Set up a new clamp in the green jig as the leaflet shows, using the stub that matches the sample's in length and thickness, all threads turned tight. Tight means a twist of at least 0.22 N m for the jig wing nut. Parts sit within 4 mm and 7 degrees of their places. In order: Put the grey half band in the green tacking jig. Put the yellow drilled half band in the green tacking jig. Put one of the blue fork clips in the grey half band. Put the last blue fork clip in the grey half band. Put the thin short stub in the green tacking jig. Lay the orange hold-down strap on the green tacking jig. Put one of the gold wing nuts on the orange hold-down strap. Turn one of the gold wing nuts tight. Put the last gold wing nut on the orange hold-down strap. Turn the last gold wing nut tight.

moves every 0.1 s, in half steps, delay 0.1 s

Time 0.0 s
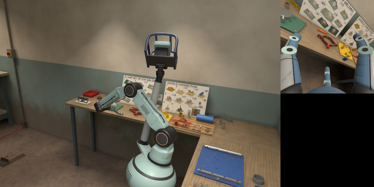C519 R452674673551526582586491449142t500418647i571541647m429541647e484611588

hold
R500496500
R500482500e498482499
R500466500e498466499
R502454501e499456497
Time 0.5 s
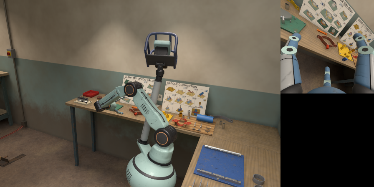C519 R452670673551526582586491449142t500418647i571541647m429541647e484607588

R502452501e502456496
R500454500e502458496
R500456500e502460496
R500460500e501462498
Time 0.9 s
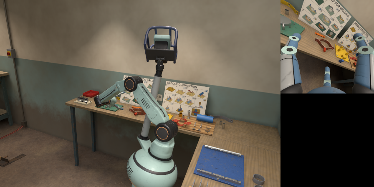C519 R452659673551526582586491449142t500418647i571541647m429541647e485598587

R500462500e498464499
R500472500e496468500
hold
hold
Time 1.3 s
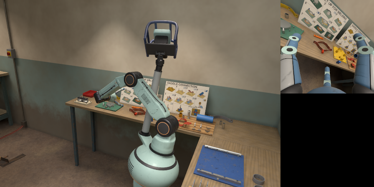C519 R452653673551526582586491449142t500418647i571541647m429541647e484591587

hold
R498498499
hold
R503494495498500504500t500507500i494497500m506497500
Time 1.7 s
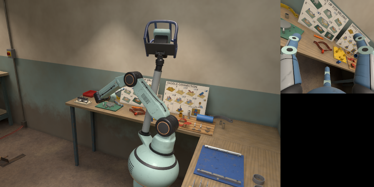C519 R452654673551526582586491449142t500418647i571541647m429541647e484591587

R505476471490500515500t500512500i490494500m510494500
R509454444484502528500t500511500i490494500m510494500
R514438420478502541500t500509499i491495499m509495499
R515434405472500549500t500506500i491495500m509495500
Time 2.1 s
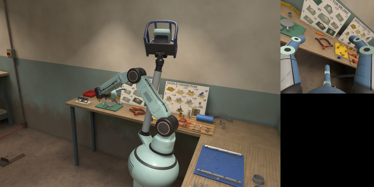C519 R453646662545543578586502449121t500431647i559534647m441534647e495579579

R514436396471500551500t500505500i490495500m510495500
R512442392471500551500t500505500i490494500m510494500
R510448392472498549500t500507500i490494500m510494500
R511450390472496549500t500508500i490494500m510494500
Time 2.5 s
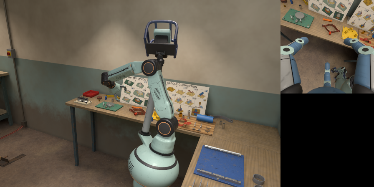C519 R455634638522571567582524448098t500439647i547527647m453527647e518564564

R512450388472494549500t500508500i490494500m510494500
R511452385472494549500t500508500i490494500m510494500
R512454388472494549500t500508500i490494500m510494500
R513454389472494549500t500509500i489494500m511494500
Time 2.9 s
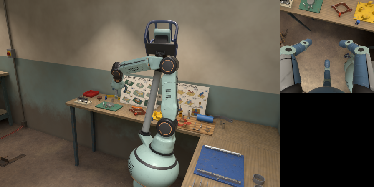C519 R457624613489584553572543446073t500449647i536520647m464520647e545560551

R517454391473492547500t500511500i489494500m511494500
R518454389472492549500t500512500i489494500m511494500
R522452389470490548500t500512500i490494500m510494500
R526452390470490548500t500512500i495497500m505497500
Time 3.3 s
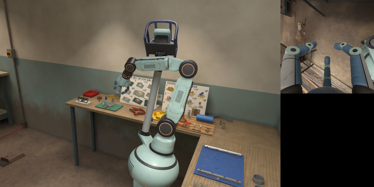C519 R460614588456583535558556441044t500463647i523513647m477513647e571565542

R529452394470490548500t500513500i496498500m504498500
R537454400469494545500t500507500i498499499m502499499
R562464412460504532500t500506498i490494496m510494496
R585480430453516515500t500504500i499499500m501499500
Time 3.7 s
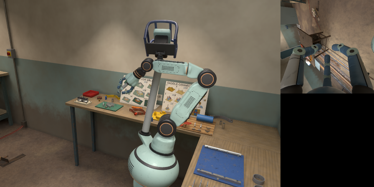C519 R469605566431570516541556428028t500475646i518510646m482510646e595578537

R599498450452530495500t500506498i494496497m506496497
R610508464452538479500t500502501i504502502m496502502
R613512472456540472500
R617512474458544471500
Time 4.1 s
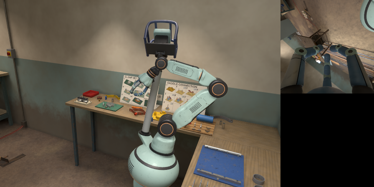C519 R493606557440580507521524405025t500478646i517510646m483510646e608589534

R614512475463544471500
R616510476466544470500i501501500
R615510478468548469500
R605508479474546472500
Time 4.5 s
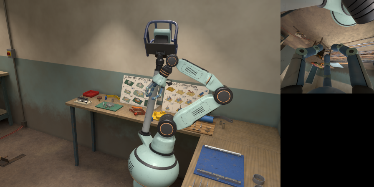C519 R519609552459591503488497401028t500478647i519511647m481511647e615599532

R563504488484528481500
hold
hold
hold
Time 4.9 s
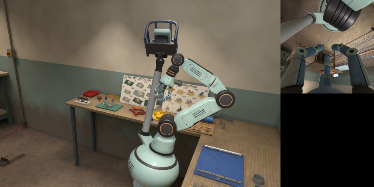C519 R527610550466594501476492403028t500478647i519511647m481511647e616601531

R528502502493528492500
R550504506484554488500
R540504513486558491500
R521502512489554495500
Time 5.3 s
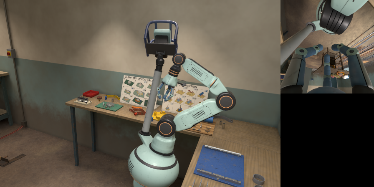C519 R534610551472596503447487416028t500478647i519511647m481511647e614602518

R514502522491548496500
R512504521493550497500
R517504519495550497500
R519504516493548497500e424484422
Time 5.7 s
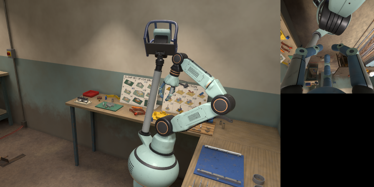C519 R537611555475597506420483443028t500478647i519511647m481511647e600599497

R520504514493548497500
R518504513493550497500
R523504513493550497500
R523504509493548497500
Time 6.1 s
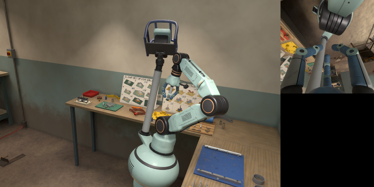C519 R541612558480598509404483478028t500478647i519511647m481511647e580594482

R524504505494548499500
R525504503494550499500
R521504501493550497500
R524504500491548496500
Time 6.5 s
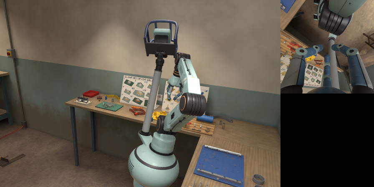C519 R546613558485598510403484515028t500478647i519511647m481511647e551590475

R528502498493548497500
R524502496493550497500
R520504494492550498500e361478535
R522504500494548499500e348474558
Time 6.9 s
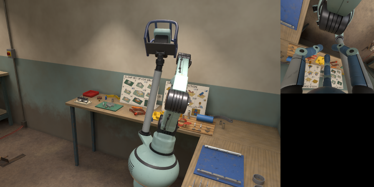C519 R551613557490599508415487551028t500478647i519511647m481511647e527586479

R525502523499544502500
R533504542505540504500
R539504558508540506500
R544504579515540510500
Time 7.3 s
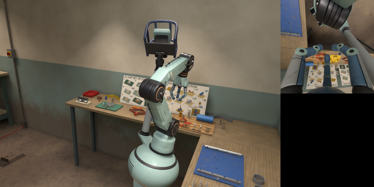C519 R558614566490599513436483575028t500478647i519511647m481511647e508578496

R549506597521536512500
R549508606523534513500
R552508609524534516500
R552506609525534517500
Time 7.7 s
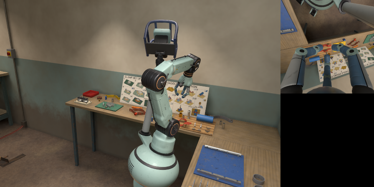C519 R569615588486594531461466585028t500478647i519511647m481511647e515569511

R550504608526532515500
R551500607528532516500
R552496605528534516500
R554492604530536517500
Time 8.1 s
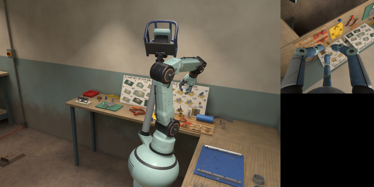C519 R581615612485584552488447584028t500478647i519511647m481511647e526563522

R560488602530536517500
R563484599532538517500
R566482598531538519500
R570480594531540519500
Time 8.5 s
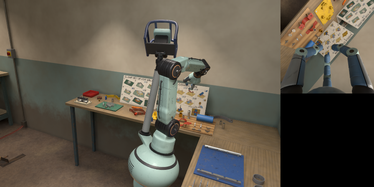C519 R595612635492570571518431570028t500478647i519511647m481511647e537560531

R574480586531542519500
R580478583533544520500
R584478578532544522500
R589480574531548524500
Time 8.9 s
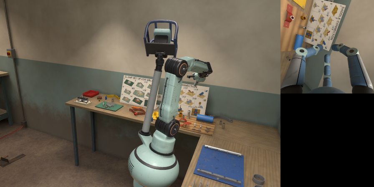C519 R614607653507552585548424543028t500478647i519511647m481511647e547560541

R594484567530550525500
R598494560529552527500
R601502553526554528500
R603514545526556530500
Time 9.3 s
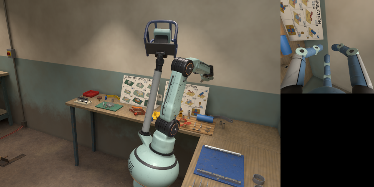C519 R637606666532539586573431504028t500478647i519511647m481511647e558562551

R604528539525558532500
R597544529521558535500
R591558524519560538500
R583574517516562541500
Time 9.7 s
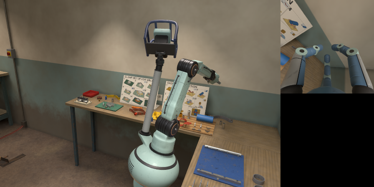C519 R660616671557539572580455460028t500478647i519511647m481511647e569567564

R572584512514560540500
R556594509510558540500
R539604506507556541500
R521614503505554540500
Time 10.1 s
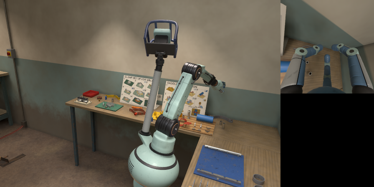C519 R674637671570554547564483425028t500478647i519511647m481511647e579576578

R505614503503550539500
R493608501501544536500
R485596499498536532500
R483576498499528526500
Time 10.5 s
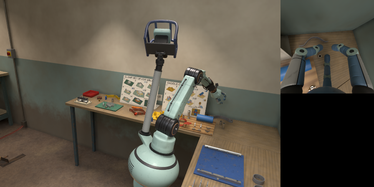C519 R674661671564572525538498408028t500478647i519511647m481511647e585586590

R487552500498520517500
R491526500500510509500
hold
hold
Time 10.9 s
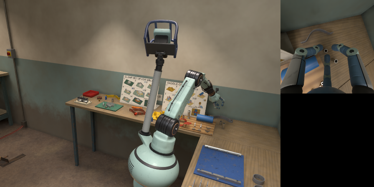C519 R672669670560577519530501404028t500478647i519511647m481511647e587589593

hold
R506520520498496499500
R511544543498492499500
R514564560500488500500
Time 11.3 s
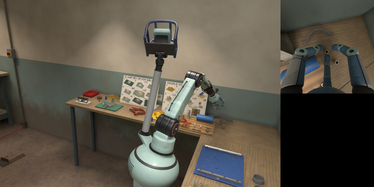C519 R673673675560578520532500405028t500478647i519511647m481511647e588593596

R514570569500486500500
R513568566501486498500
R511556556501488498500
R508540539501492498500
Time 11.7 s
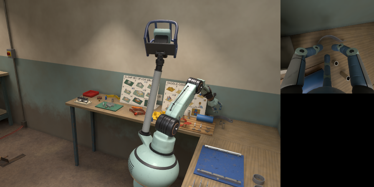C519 R676687689558578525541499409028t500478647i519511647m481511647e593608606

R507528528503494499500
R505514513
hold
R498500499
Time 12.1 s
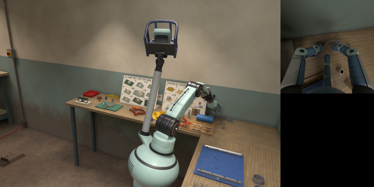C519 R677691692557577527543500410028t500478647i519511647m481511647e594613608

hold
R500504500
R502528501
R503550504497500501500
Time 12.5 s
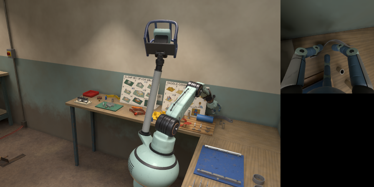C519 R677693692557577528543500410028t500478647i519511647m481511647e594614609

R505552504
R505542503
R505530503
R504522502
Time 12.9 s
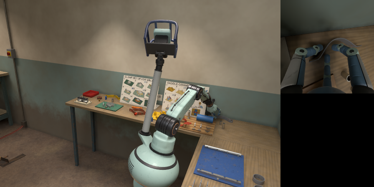C519 R678703693557578527543499410028t500478647i519511647m481511647e596621611

R504510502
hold
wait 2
Rt500506500i495497500m505497500
hold
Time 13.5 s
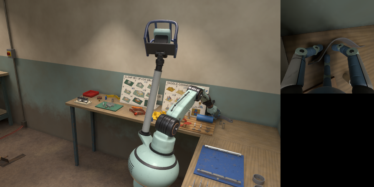C519 R678704693557578527543499410028t500478647i519511647m481511647e596622611

Rt500506500m505497500
Rt500506500i495497500m505497500
Rt500506500i495497500m505497500
Rt500500499i495497500m506497500
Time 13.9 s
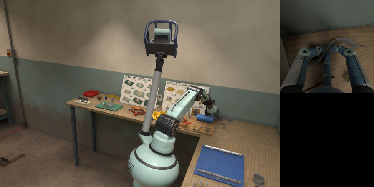C519 R678704693557578527543499410013t500486647i513508647m487507647e596622611

Ri495497499m506497499
Ri495497499m506497499
Rt500499500i495497499m505497499
Ri496497500
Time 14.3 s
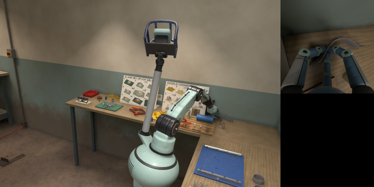C519 R678704693557578527543499410005t500485646i508505647m494504647e596622611

Ri498499499m502499499
Rt500509496i488493492m513493492
Rt500518491i478487483m523488483
Rt500523486i472484476m528485475
R500496500t500521487i473485477m528485476
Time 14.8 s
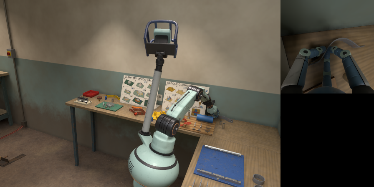C519 R678704693557578527543499410000t500488645i506503646m496501646e596622611

R500486500
R500472500t500520488
R498458499
R498446499
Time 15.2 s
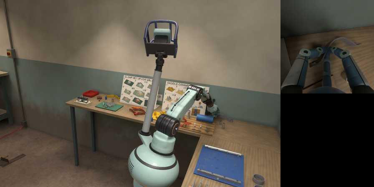C519 R678699693557578527543499410000t500489645i505503645m496501646e596619610

R500438500
R500452500
R499476502
hold
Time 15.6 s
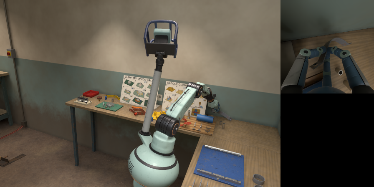C519 R678689693557578527543499410000t500489645i505503646m495501646e595615609

hold
hold
R504476497
R508452493
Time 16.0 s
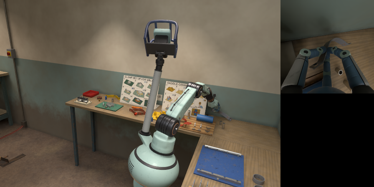C519 R678688693557578527543499410000t500489645i505503646m495501646e594614609

R509436477501504498500
R505436458500510500500
R500454436500516500500
R494480420500522500500
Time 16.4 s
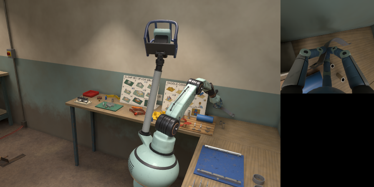C519 R679676684559577523537500407000t500489645i505503646m495501646e593604603

R492492410500526500500
R491496407500528500500
R491498407498530499500
R492500405497534501500
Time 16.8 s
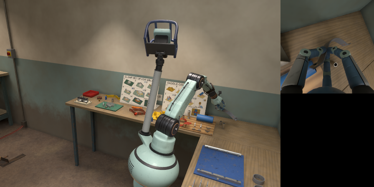C519 R678675664563577511518500402000t500489645i505503646m495501646e590592594

R492504405499540502500
R494508406500544500500
R495512409498548499500
R498514408498552499500
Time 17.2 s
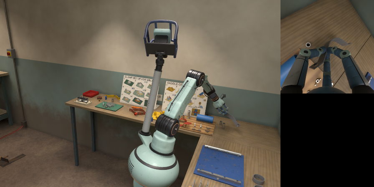C519 R676676643563577492486501401000t500489645i505503646m495501646e588587589

R498516408497556501500
R499520411499558502500
R499534420500552500500
R500548431498544499500
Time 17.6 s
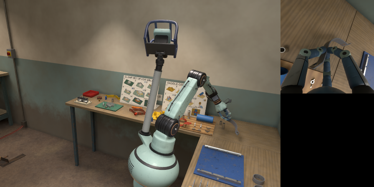C519 R676681623555578469449501414000t500489645i505503646m495501646e591588587

R499554455498528499500
R500552482498512499500
R499544497
R500536500
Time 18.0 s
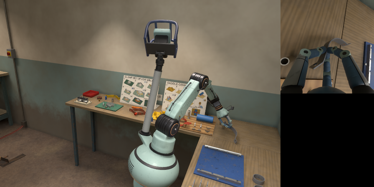C519 R676692617550577461438501422000t500489645i505503645m495501646e595594590

R500528500
R500530500
R500530500
R500530500
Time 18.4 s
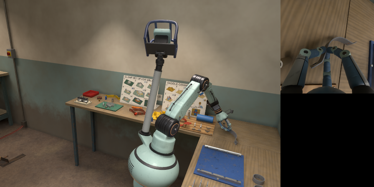C519 R676699617550577461438501422000t500489645i505502645m496501646e597597592

R500532500
R500528500
R500518500
hold
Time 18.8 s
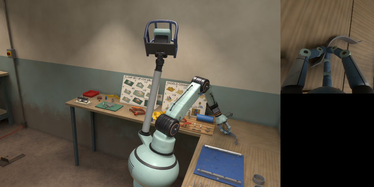C519 R676704617550577461438501422000t500489645i506502645m496502646e599600593

hold
Rt500515491i479489484m521488483
Rt500505498i492496496m508496496
Rt500499500i501500500m499500500
Rt500497500i503501500m497502500
Rt500495499i504502499m496502499
Rt500488500i510506500m486508500
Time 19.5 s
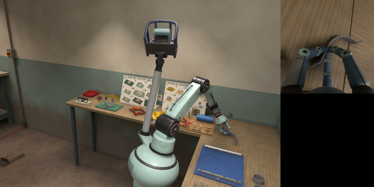C519 R676705617550577461438501422005t500485645i509504646m493503646e599600593

Rt500489501i510507501m484509500
Rt500496502m489507501
R500498500t500502501m496503501
R500488500t500503500
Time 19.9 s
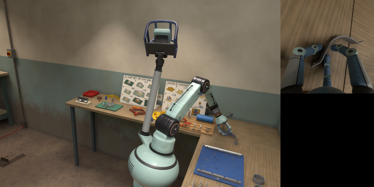C519 R676704617550577461438501422029t500477647i518510647m480511646e599600593

R500476500t500501500
R499460497499500502500
R494448490
R480448459496496503500
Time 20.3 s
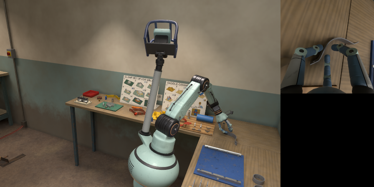C519 R675696616550577461438500422028t500478647i519511647m480511647e596595590

R466454424495494506500
R457462404494494508500
R454464398494494508500
R453464395495488506500
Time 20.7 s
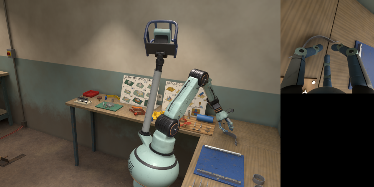C519 R666687597548578461442494418028t500478647i519511647m480511647e589581577

R460466399497478505500
R477468414503460504500
R494472433506442501500
R510482460505432498500
